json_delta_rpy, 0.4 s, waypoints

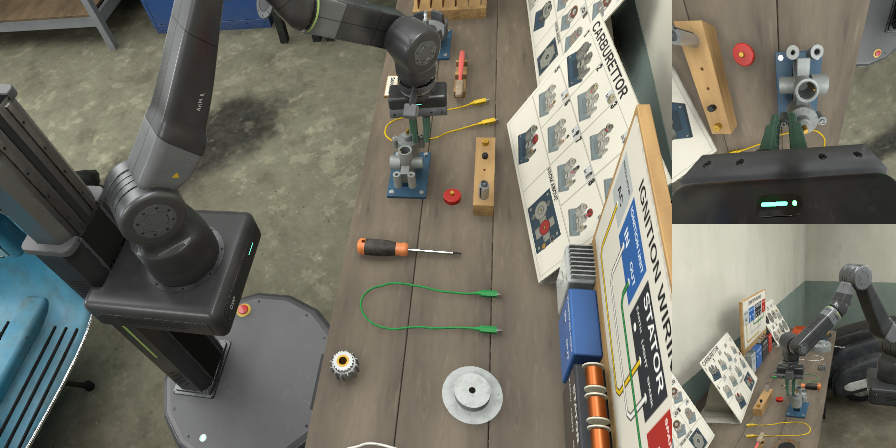R 509 312 917, 0 0 -100, -100 -7 0, 12. Base. Camera 635 -521 1732, -25 57 -78, 97 19 -18

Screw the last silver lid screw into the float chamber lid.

{"arm": {"position": {"x": 5.9, "y": 1.1, "z": 0.0}, "rotation": {"roll": -0.1, "pitch": 0.2, "yaw": 53.8}}, "base": {"forward": 0.1, "left": 0.0, "turn_left": 0.0}}
